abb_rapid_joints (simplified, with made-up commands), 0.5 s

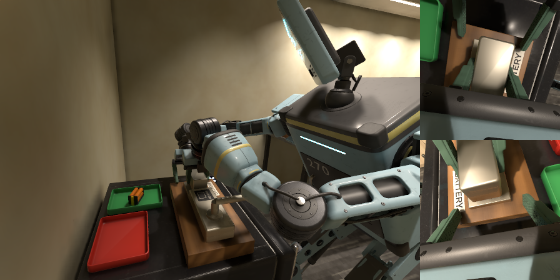R joints 88 57 -53 97 -66 73 -62, 522 -222 55, -2 74 -67, 100 3 0, 110. L joints 104 -8 -60 73 -114 92 -17, 519 -162 85, 2 -37 -93, -100 -3 -1, 49. Torso joints 311. Base. Camera 659 459 413, -27 -92 -28, -96 27 4
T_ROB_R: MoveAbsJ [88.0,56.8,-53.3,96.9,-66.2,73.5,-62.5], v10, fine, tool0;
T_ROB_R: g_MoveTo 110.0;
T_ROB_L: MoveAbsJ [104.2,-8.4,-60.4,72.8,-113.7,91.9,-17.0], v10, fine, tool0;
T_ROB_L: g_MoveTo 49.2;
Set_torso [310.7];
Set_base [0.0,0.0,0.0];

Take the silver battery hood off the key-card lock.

T_ROB_R: MoveAbsJ [88.3,57.0,-53.5,97.3,-66.8,73.6,-62.0], v10, fine, tool0;
T_ROB_L: MoveAbsJ [109.9,-8.8,-55.7,72.9,-110.2,97.9,-15.6], v150, fine, tool0;
T_ROB_L: g_MoveTo 39.7;
